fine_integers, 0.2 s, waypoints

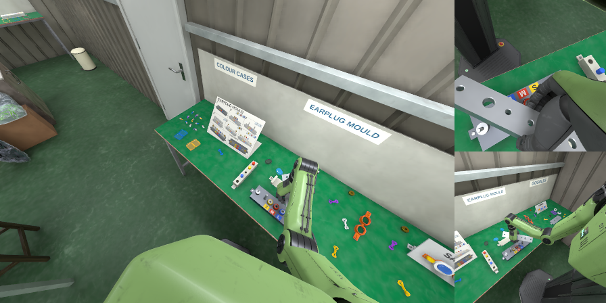R 448 -159 150, -5 -54 -84, -26 82 -51, 42, tips 14 18 124, 21 74 125, 5 75 126, -13 75 122. Base. Camera 118 28 870, 54 23 -81, 39 -92 0
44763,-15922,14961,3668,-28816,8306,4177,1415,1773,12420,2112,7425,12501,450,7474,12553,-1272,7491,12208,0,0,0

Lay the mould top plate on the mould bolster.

44739,-15463,14756,6031,-28419,7751,2716,1706,5869,10923,2011,5018,11786,435,6130,12194,-1173,6704,12016,-1,0,0
